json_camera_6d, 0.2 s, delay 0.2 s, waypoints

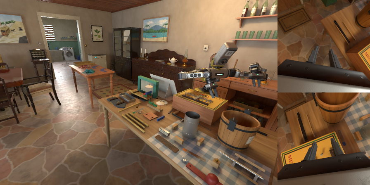R 692 34 1161, 26 96 -10, -86 19 -47, 46. L 1197 -72 1295, -5 98 -18, -100 -5 5, 35. Base. Camera 729, 2 -92 -39
{"right": {"position": [0.692, 0.034, 1.161], "rotation": [0.432, -0.208, -0.877, -0.863, 0.185, -0.470], "gripper": 0.046}, "left": {"position": [1.197, -0.072, 1.295], "rotation": [-0.044, -0.179, -0.983, -0.998, -0.045, 0.053], "gripper": 0.035}, "base": [0.000, 0.000, 0.000]}

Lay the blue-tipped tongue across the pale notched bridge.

{"right": {"position": [0.622, 0.080, 1.125], "rotation": [0.439, -0.212, -0.873, -0.860, 0.184, -0.476], "gripper": 0.046}, "left": {"position": [1.197, -0.072, 1.294], "rotation": [-0.034, -0.179, -0.983, -0.998, -0.043, 0.042], "gripper": 0.035}, "base": [0.000, 0.000, 0.000]}
